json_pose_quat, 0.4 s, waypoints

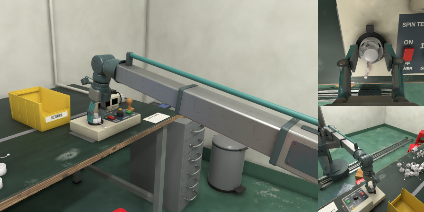R 372 -969 72, 9 -21 -97, -91 -41 0, 46. Base. Camera 702 42 473, -50 -81 -31, -86 51 5
{"arm": {"position": [0.372, -0.969, 0.072], "rotation": [0.062, 0.834, -0.540, 0.095], "gripper": 0.046}, "base": [0.000, 0.000, 0.000]}

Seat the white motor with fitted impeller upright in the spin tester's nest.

{"arm": {"position": [0.372, -0.969, 0.087], "gripper": 0.066}}
